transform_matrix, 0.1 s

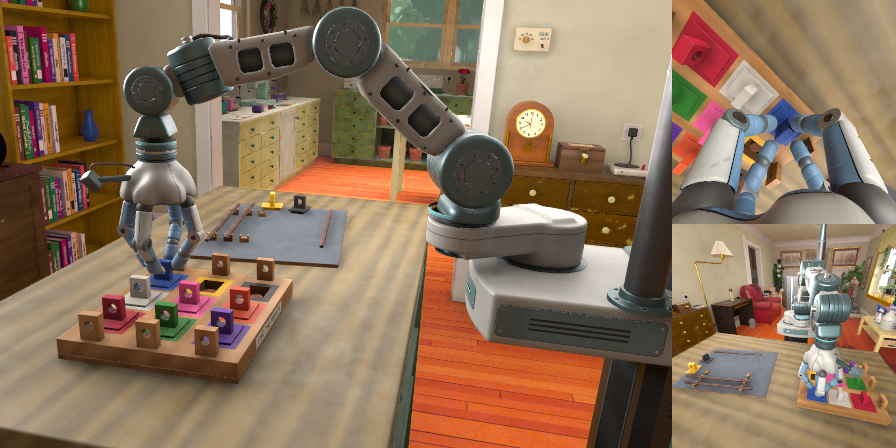R 662 209 72, 0 0 -100, 3 -100 0, 32, tips 0 -26 158, 25 0 158, 0 25 157, -25 0 158. Base. Camera 230 978 396, 19 -94 -29, -98 -21 4
matrix: 0.999 0.032 -0.004 0.662 0.032 -0.999 0.004 0.209 -0.004 -0.004 -1.000 0.072; gripper: 0.032; thumb: 0.000 -0.026 0.158; index: 0.025 0.000 0.158; middle: 0.000 0.025 0.157; ring: -0.025 0.000 0.158
base: 0.000 0.000 0.000

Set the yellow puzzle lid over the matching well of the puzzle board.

matrix: 0.999 0.041 0.002 0.662 0.041 -0.999 -0.002 0.193 0.002 0.002 -1.000 0.096; gripper: 0.039; thumb: 0.000 -0.029 0.158; index: 0.028 0.000 0.158; middle: 0.000 0.029 0.158; ring: -0.029 0.000 0.158
